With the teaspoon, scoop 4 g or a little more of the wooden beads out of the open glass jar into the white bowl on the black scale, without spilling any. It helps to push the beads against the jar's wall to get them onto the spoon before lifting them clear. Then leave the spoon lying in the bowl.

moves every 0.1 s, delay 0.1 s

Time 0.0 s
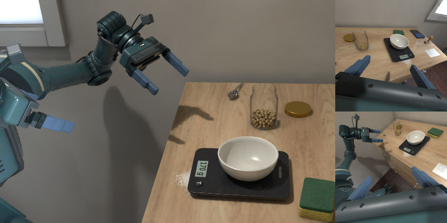C530 R436609443549564559569513429110e409625356 L491633515567551446438498422110e429657592

hold
L505501502
L514503504500499500500
L526507507501498501500
L537509511501498501500
L545510514502497501500
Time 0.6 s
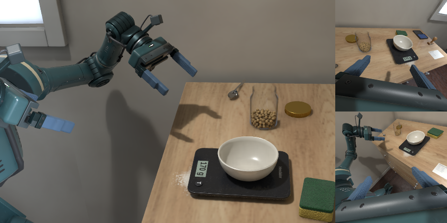C530 R436609443549564559569513429110e409625356 L498635517567552448439499421110e430658591

L549512515502497501500
L552513516502497501500
L554513517501496502497
L550512515501496501500
L546510514502497501500
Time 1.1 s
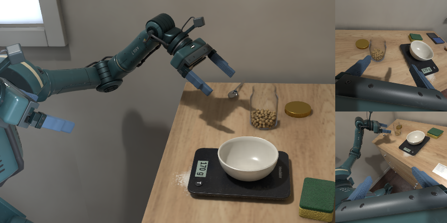C530 R436609443549564559569513429110e409625356 L525641524568556453444499417107e439659584

L538509512502497501500
L527506509
L515503505
L506500502
hold
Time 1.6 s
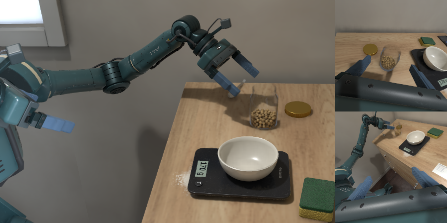C530 R436609443549564559569513429110e409625356 L539645529569558456446500416107e445657577

hold
L501501500
L505506498
L510513495500499500497
L515518491
L518520490500500500494
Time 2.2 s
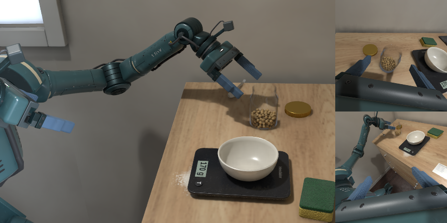C530 R436609443549564559569513429110e409625356 L541647527569557456447500415104e446658575

L519519490
L518517490500500500496
L515513491
L512509492
L507506496
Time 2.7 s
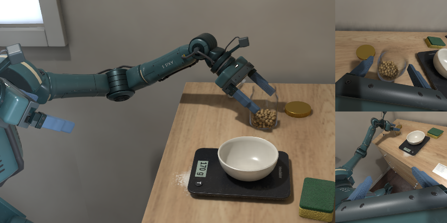C530 R436609443549564559569513429110e409625356 L550656522569558456446500416094e450660568

hold
hold
L499500500500500500461
hold
L500500500
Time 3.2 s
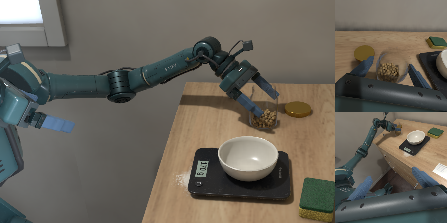C530 R436609443549564559569513429110e409625356 L552658521569557456447500415092e451660567

hold
hold
hold
hold
hold
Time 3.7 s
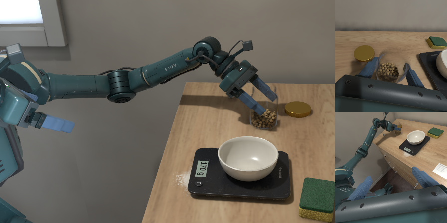C530 R436609443549564559569513429110e409625356 L552658521569557456447500415071e451660567

L498493500
L494486498
L483483494
L472487490
L463494488e486511515
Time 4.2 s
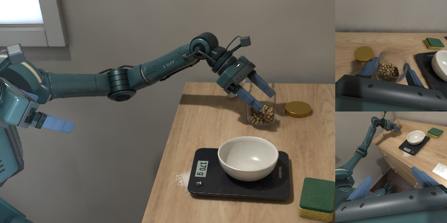C530 R437609443549564559569513429110e409625356 L549654520569558456447500415071e450659568

L458498486
L456500485
L455500484
L456500485
L457500486
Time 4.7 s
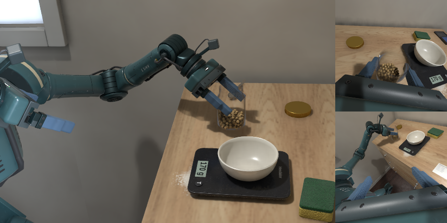C530 R436609443549564560569513429110e409625356 L528652513569557456447500415071e442664577

L464502488
L471506490
L482510493
L490512496
L497508499
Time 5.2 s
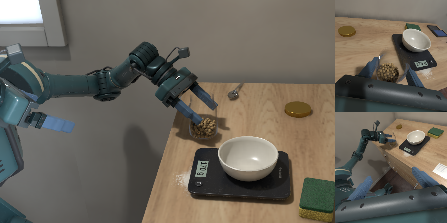C530 R436609443549564560569513429110e409625356 L511655508569557456447500415071e437666582

L499503500
L500500500
hold
hold
L500500500
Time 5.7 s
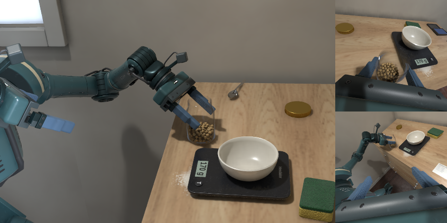C530 R436609443549564559569513429110e409625356 L510657508569557456447500415071e436667582

L500502500
L500504500
L500505500
L500505500
L500500500
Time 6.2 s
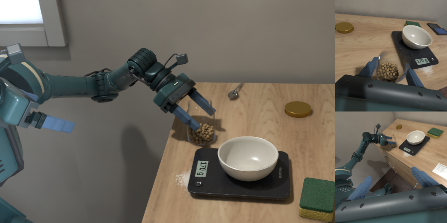C530 R436609443549564559569513429110e409625356 L510658508569557456447500415071e435668582

hold
hold
hold
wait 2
L500500500500500500526
hold
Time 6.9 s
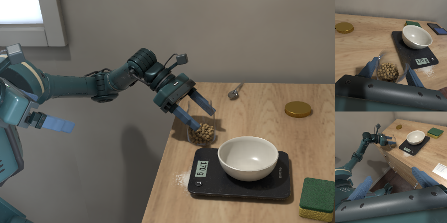C530 R436609443549564559569513429110e409625356 L510658508569557456447500415071e435668582

hold
hold
hold
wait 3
R500499500 L500499500
R500496500e500496500 L500496500e500496500
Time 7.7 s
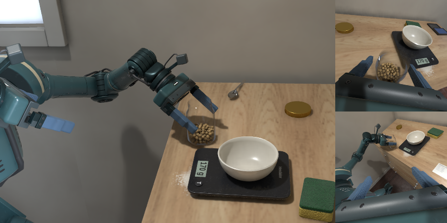C530 R436609443549564559569513429110e409625356 L510658508569557456447500415097e435668582

R500491500e500491500 L500491500e500491500
R500485500e500485500 L500485500e499485500
R500480500e500480500 L500480500e499480500
R500476500e500476500 L500476500e500476500
R500472500e501473501 L500472500e502474500
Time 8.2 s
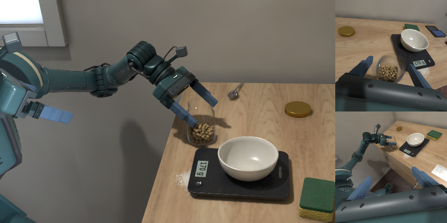C530 R437603443549564559569513429110e409619356 L510652508569557456447500415097e435662582

R500472500e501474501 L500472500e502475500
R500475500e500476501 L500475500e501477500
R500479500e500479500 L500478500e500479500
R500479500e500479500 L500479500e500479500
R500479500e500479500 L500479500e499479500
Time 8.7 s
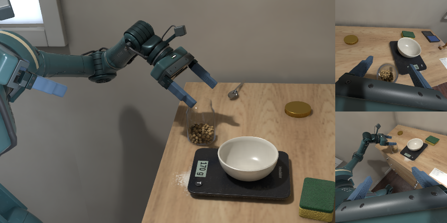C530 R436590443549564560569513429110e409606356 L510638508569557456447500415097e436650582

R500477500e500478500 L500478500e500478500
R500479500e500479500 L500479500e500478500
R500479500e500479500 L500479500e500479500
R500479500e500479500 L500479500e500479500
R500479500e499479500 L500479500e500479500
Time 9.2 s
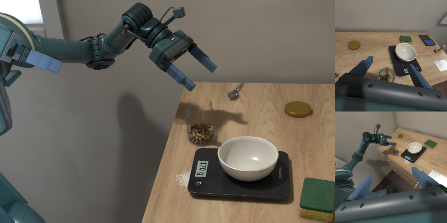C530 R436578444549564559569513429110e409595357 L510627508569557456447500415097e436638582

R500480500e499480499 L500480500e500480500
R500481500e499481499 L500481500e499480500
R500479500e500479500 L500479500e500479500
R500480500e500480500 L500479500e500479500
R500480500e500480500 L500480500e500479500
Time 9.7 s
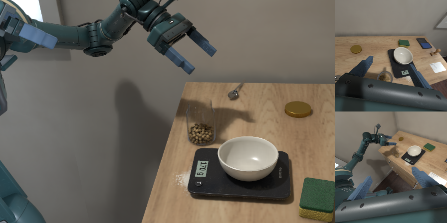C530 R436568443549564560569513429110e409584356 L510616508569557456447500415097e436627582

R500484500e499482499 L500484500e498481501
R500488500e498486498 L500489500e497485501
L500495500e498492501
hold
L500500500
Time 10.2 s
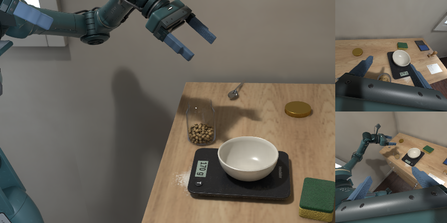C530 R436560443549564559569513429110e409576356 L510609508569557456447500415097e435619583

hold
hold
L502503505503503501496
L505508511507506502490
L507513518510510503500
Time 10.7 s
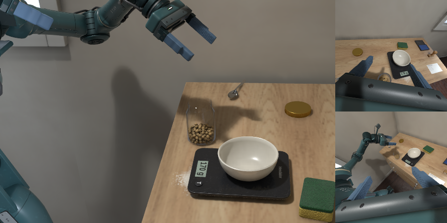C530 R436561443549564559569513429110e409576356 L510610508568558456445501416094e435619583

L508516521513512504494
L509517523514513505500
L510517523514513505493
L510517523514513505500
L510516524514513504494
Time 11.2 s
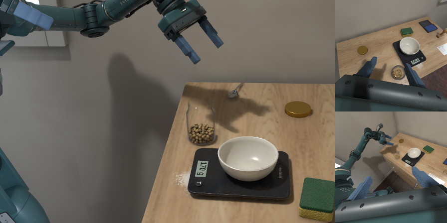C530 R436561443549564559569513429110e409576356 L515618519555572458429514431073e435614585

L509517524514513504500
L509517524514513504493
L510517524515513504500
L510518524515513504493
L509519524514513504500
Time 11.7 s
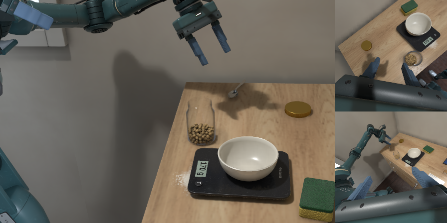C530 R436561444549564559569513429110e409576356 L520627531540585467414523454060e439611583

L510519525514513505496
L510519525514513505500
L510520525515513504497
L510521525515513504500
L510521525514513504497
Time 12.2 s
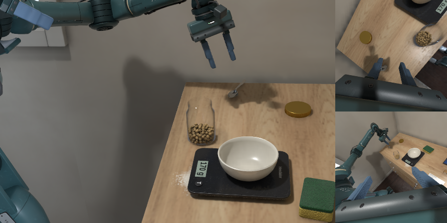C530 R436561443549564559569513429110e409576356 L526637544527595482405524482046e444608579

L510521525514513504500
L510522525514513504497
L511523525514513504500
L511524526514513504497
L511523525514513504500
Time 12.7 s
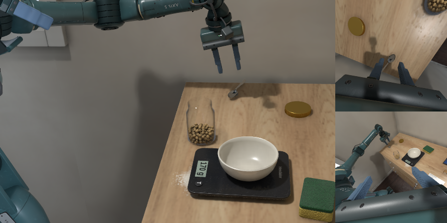C530 R436560444549564559569513429110e409576356 L531648557518598502402518511040e449606573

L511523526515513504500
L512523525515513504500
L511523524514512504496
L509518520511510503500
L506513515508508502500
